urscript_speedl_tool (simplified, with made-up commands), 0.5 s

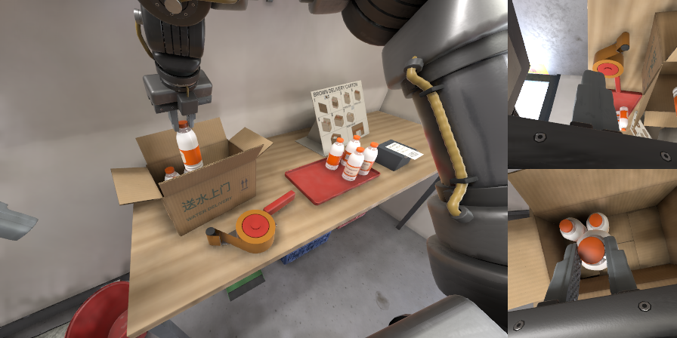R -170 170 398, -30 87 41, 81 0 59, 25. L -262 167 114, 48 87 14, -28 0 96, 0. Base. Head -17 38. Camera 466, 0 61 79, 100 0 0

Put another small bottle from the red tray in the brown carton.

right: speedl(in_tool([-0.097, -0.001, 0.168, 0.00, 0.00, 0.00]), a=5)
right: rq_move(255)
left: speedl(in_tool([0.000, 0.000, 0.000, 0.00, 0.00, 0.00]), a=5)
left: rq_move(255)
set_base([0.000, 0.000, 0.000])
set_head([0.00, 0.00])
